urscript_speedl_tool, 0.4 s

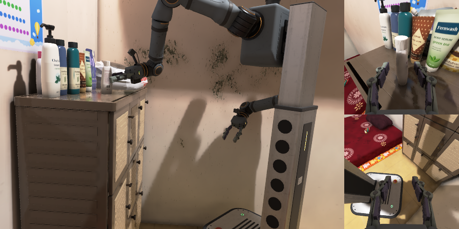R 339 335 1331, -50 67 -55, -74 0 68, 55. L -256 37 1026, -75 26 -60, -62 0 78, 65. Camera 1049, 1 16 99, 100 -6 0

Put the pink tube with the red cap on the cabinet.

speedl(in_tool([-0.001, 0.001, 0.000, 0.00, 0.00, 0.00]), a=5) # right
rq_move(123) # right
speedl(in_tool([0.036, 0.008, -0.155, -0.08, -0.37, -0.25]), a=5) # left
rq_move(138) # left
